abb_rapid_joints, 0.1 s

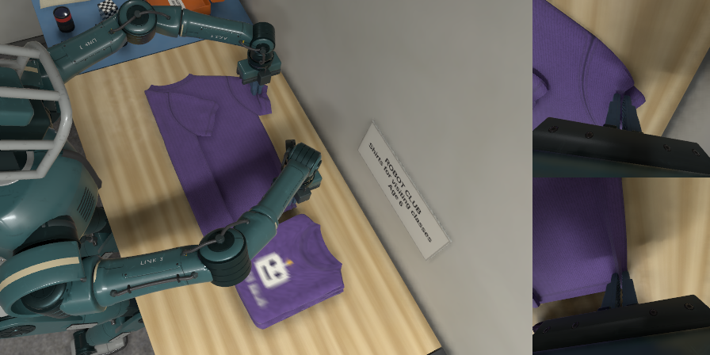R joints 102 14 -117 59 -67 76 -55, 590 -120 15, 0 0 -100, 100 7 0, 6. L joints 99 20 -117 45 -67 80 -66, 628 233 14, 0 1 -100, 100 6 0, 6. Torso joints 257. Base. Camera 243 -544 1134, 25 40 -88, 93 -36 10
T_ROB_R: MoveAbsJ [101.8,14.4,-117.0,58.6,-67.0,76.4,-55.3], vmax, fine, tool0;
T_ROB_R: g_MoveTo 5.8;
T_ROB_L: MoveAbsJ [98.9,20.1,-117.2,44.9,-67.0,79.6,-65.7], vmax, fine, tool0;
T_ROB_L: g_MoveTo 5.6;
Set_torso [257.3];
Set_base [0.0,0.0,0.0];

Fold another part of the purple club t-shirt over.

T_ROB_R: MoveAbsJ [101.8,14.5,-117.0,58.8,-67.0,76.3,-55.2], vmax, fine, tool0;
T_ROB_R: g_MoveTo 7.6;
T_ROB_L: MoveAbsJ [98.6,20.2,-117.3,45.2,-67.0,79.6,-65.6], vmax, fine, tool0;
T_ROB_L: g_MoveTo 7.5;
Set_base [-0.3,0.0,0.0];
